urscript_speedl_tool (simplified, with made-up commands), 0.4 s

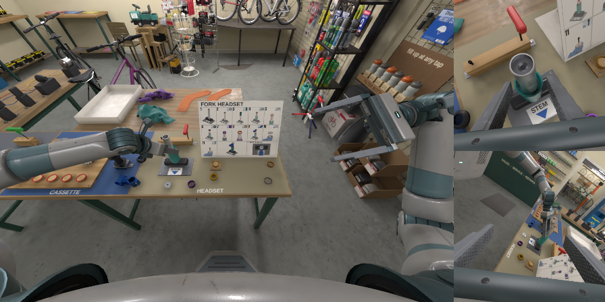R 273 287 300, -96 27 -9, -19 -40 89, 128. L -271 549 466, 20 81 55, 94 0 -34, 63. Base. Head 0 50. Camera 676, 0 77 64, 100 0 0

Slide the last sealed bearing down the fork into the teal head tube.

right: speedl(in_tool([0.001, 0.000, 0.001, 0.00, 0.00, 0.00]), a=5)
right: rq_move(0)
left: speedl(in_tool([-0.090, 0.087, -0.059, -0.07, -0.02, 0.10]), a=5)
left: rq_move(130)
set_base([0.000, 0.000, 0.000])
set_head([0.00, 0.00])
